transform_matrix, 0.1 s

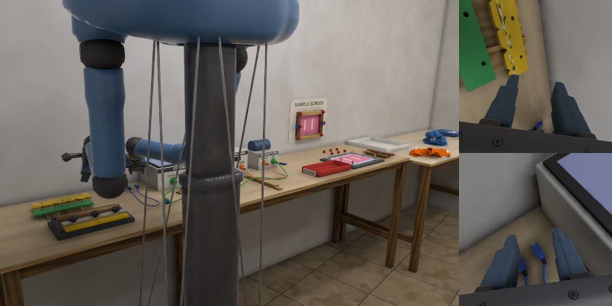R 654 -106 888, 66 -30 -69, -41 -91 0, 42. L 565 153 937, 73 -1 -68, 64 -34 69, 42. Base. Camera -936 561 1371, 77 -59 -23, -60 -80 1
right matrix: 0.625 -0.410 0.664 0.654 -0.282 -0.912 -0.298 -0.106 0.728 -0.001 -0.686 0.888; gripper: 0.042
left matrix: 0.235 0.643 0.729 0.565 0.941 -0.338 -0.006 0.153 0.242 0.687 -0.685 0.937; gripper: 0.042
base: 0.000 0.000 0.000

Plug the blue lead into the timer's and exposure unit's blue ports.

right matrix: 0.625 -0.410 0.664 0.654 -0.282 -0.912 -0.298 -0.106 0.728 -0.001 -0.686 0.873; gripper: 0.031
left matrix: 0.235 0.643 0.729 0.565 0.941 -0.337 -0.006 0.153 0.242 0.688 -0.684 0.937
